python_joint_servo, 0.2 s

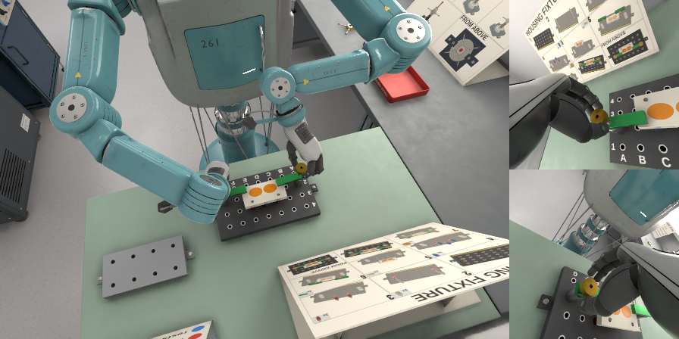R joints 80 19 -83 66 109 -99 -112, 454 -109 92, 0 0 -100, -94 34 0, 41, tips 15 19 124, 24 75 125, 6 75 125. L joints 81 25 -93 117 40 -107 118, 454 102 110, 0 0 -100, -87 -50 0, 22, tips 15 -28 124, 24 -65 125, 6 -65 125. Torso joints 306. Base. Camera 777 -79 719, -50 9 -86, 26 97 -4
right.servo_j([1.394, 0.334, -1.444, 1.152, 1.897, -1.736, -1.959])
right.gripper.move(0.041)
right.move_thumb(0.015, 0.019, 0.124)
right.move_index(0.024, 0.075, 0.125)
right.move_middle(0.006, 0.075, 0.125)
left.servo_j([1.417, 0.436, -1.628, 2.037, 0.701, -1.863, 2.062])
left.gripper.move(0.022)
left.move_thumb(0.015, -0.028, 0.124)
left.move_index(0.024, -0.065, 0.125)
left.move_middle(0.006, -0.065, 0.125)
torso.move(0.306)
base.move(0.000, 0.000, 0.000)

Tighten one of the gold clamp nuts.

right.servo_j([1.395, 0.335, -1.444, 1.153, 1.896, -1.734, -1.957])
right.gripper.move(0.042)
left.servo_j([1.412, 0.436, -1.631, 2.034, 0.695, -1.859, 2.063])
left.gripper.move(0.007)
left.move_thumb(0.015, -0.043, 0.120)
left.move_index(0.023, -0.058, 0.123)
left.move_middle(0.006, -0.057, 0.123)
